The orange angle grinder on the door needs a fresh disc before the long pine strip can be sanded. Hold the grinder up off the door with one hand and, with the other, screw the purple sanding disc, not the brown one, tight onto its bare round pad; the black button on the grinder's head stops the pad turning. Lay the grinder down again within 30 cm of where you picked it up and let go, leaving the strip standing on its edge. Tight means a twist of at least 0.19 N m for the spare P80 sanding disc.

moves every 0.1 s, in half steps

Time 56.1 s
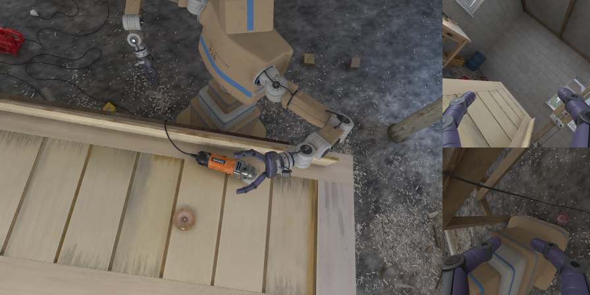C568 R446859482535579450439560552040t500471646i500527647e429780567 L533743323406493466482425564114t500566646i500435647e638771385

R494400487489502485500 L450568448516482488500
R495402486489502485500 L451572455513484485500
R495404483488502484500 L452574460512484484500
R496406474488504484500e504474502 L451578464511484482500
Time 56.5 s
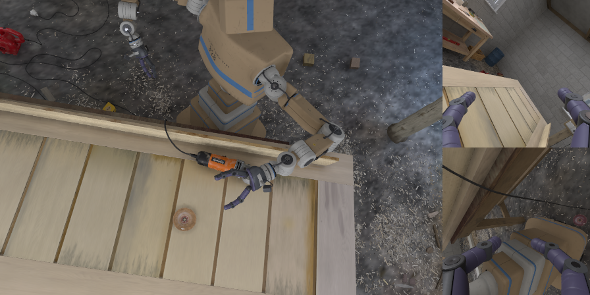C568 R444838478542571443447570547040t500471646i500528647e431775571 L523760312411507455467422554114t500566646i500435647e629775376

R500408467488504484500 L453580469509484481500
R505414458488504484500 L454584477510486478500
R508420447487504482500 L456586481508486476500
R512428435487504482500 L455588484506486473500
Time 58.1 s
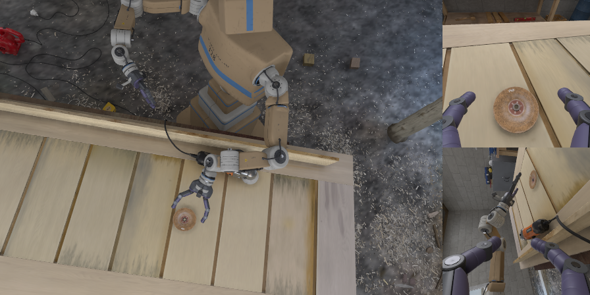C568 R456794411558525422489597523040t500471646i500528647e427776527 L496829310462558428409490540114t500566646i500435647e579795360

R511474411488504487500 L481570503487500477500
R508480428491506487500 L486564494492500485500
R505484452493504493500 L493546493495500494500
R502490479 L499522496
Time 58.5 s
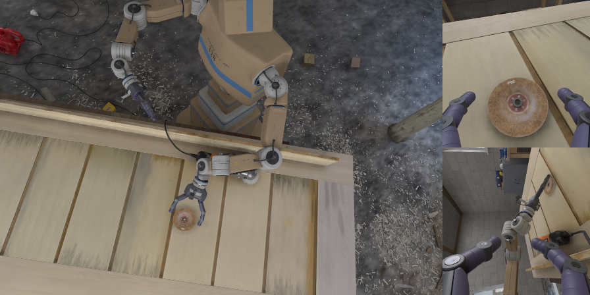C568 R457790397558516420497598518040t500471646i500528647e432779512 L493841308467557425409501540114t500566646i500435647e575799361

R502494496497502500500
hold
hold
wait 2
R501500504
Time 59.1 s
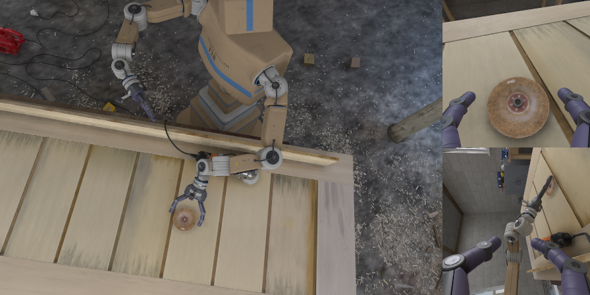C568 R457790397558516420497598517040t500471646i500528647e432780512 L493842308467557425409500541114t500566646i500435647e575800362

hold
hold
hold
L501498504
L500502506
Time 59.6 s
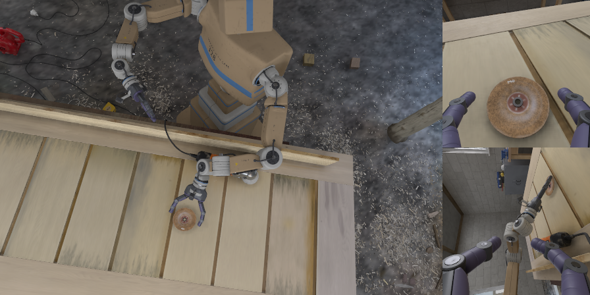C568 R457790397558516420497598517040t500471646i500528647e432780512 L493842308467557425409500541114t500566646i500435647e575800362

L501506507
L503506506
L503506506
L503506506
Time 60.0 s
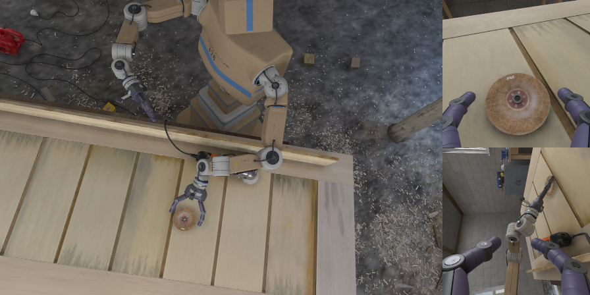C568 R457790397558516420497598517040t500471646i500528647e432780512 L494844308467557425409500540114t500566646i500435647e576801362

L501508507
L501506507
L501504504
L503502503
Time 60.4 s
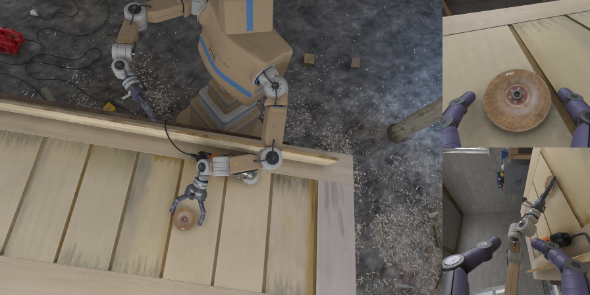C568 R457790397558516420497598517040t500471646i500528647e432780512 L494846309467557425409500541114t500566646i500435647e576801362

L501502504
L501502504
L500502503
L500502503
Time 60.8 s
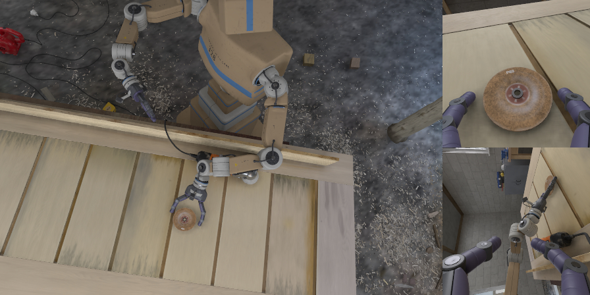C568 R457790397558516420497598517040t500471646i500528647e432780512 L494848309467557425409500541114t500566646i500435647e576802362

L500502503
L501502504501500501500
L503504503
L501496501500500500500
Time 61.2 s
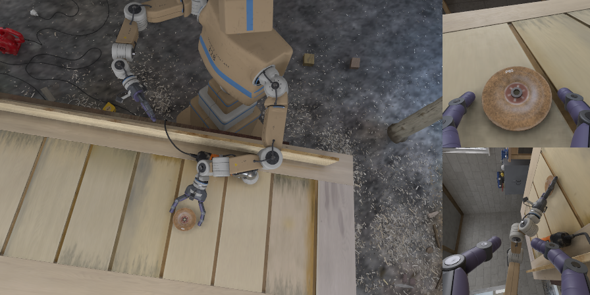C568 R457790397558516420497598517040t500471646i500528647e432780512 L494848309467557425409500541115t500566646i500435647e576802362

hold
hold
L501496504
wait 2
Lt500494500i500505500
hold
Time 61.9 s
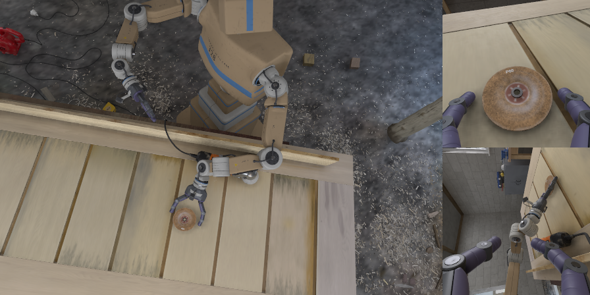C568 R457790397558516420497598517040t500471646i500528647e432780512 L494848309467557425409500541115t500566646i500435647e576802362

hold
Li500505500
L501500501t500499500i500505500
Lt500502500i500505500
L501500504t500503500i500506501
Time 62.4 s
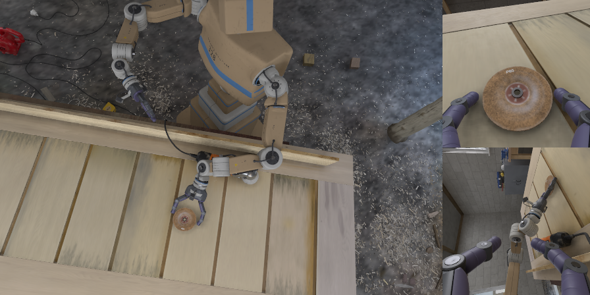C568 R457790397558516420497598517040t500471646i500528647e432780512 L494848309467557425409500540104t500561646i500441646e576802362

Lt500503500i500507501
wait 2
L498498504
Li500506500
Lt500497500i500502500
Lt500493501i500508501
Lt500491501i500510501
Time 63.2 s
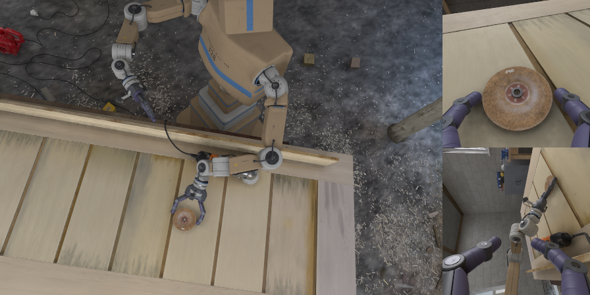C568 R457790397558516420497598517040t500471646i500528647e432780512 L494848309467557425409500541099t500560647i500445646e576802362

hold
Lt500495500i500509501
Lt500496500i500509501
Lt500496500i500510501
Lt500495500
Li500511500
Lt500494500
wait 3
L500494503
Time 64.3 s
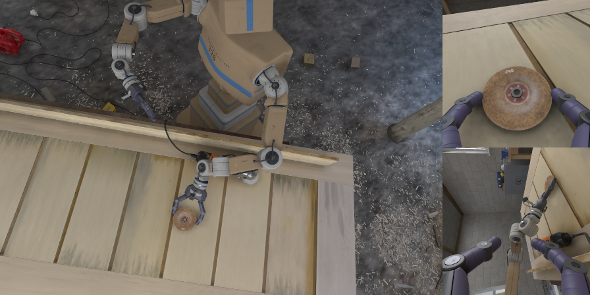C568 R457790397558516420497598517040t500471646i500528647e432780512 L494848309467557425409501540093t500556646i500446646e576802362

L500490503
L500486503501500501500
L503480503
L501472504
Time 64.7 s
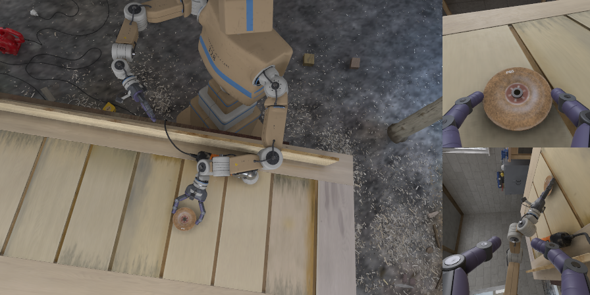C568 R457790397558516420497598517040t500471646i500528647e432780512 L494846309467557425409500541093t500556646i500447646e576801362

L500458506500502500500
L496440517501506501500
L494426535503516506500
L490422555504524510500
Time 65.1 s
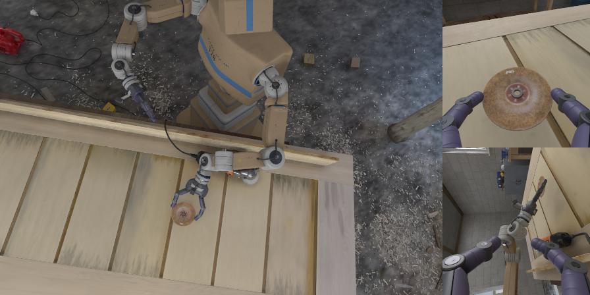C568 R457790397558516420497598517040t500471646i500528647e432780512 L492833314459557429412497548093t500556646i500447646e577798361

L488432567504530513500
L485442573505534512500
L484448574504536510500
L484448574504538510500
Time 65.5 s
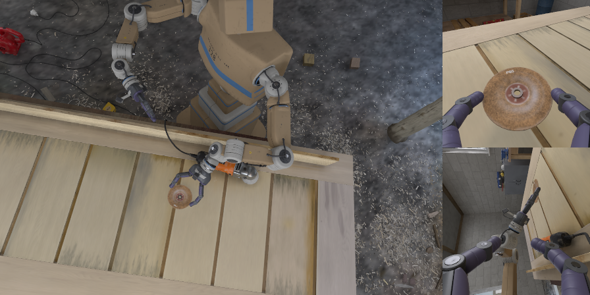C568 R457790397558516420497598517040t500471646i500528647e432780512 L489822329439555443427488567093t500556646i500447646e584794360

L484450574504538507500
L484448574504538507500
L482448576503538506500
L482450573503538506500
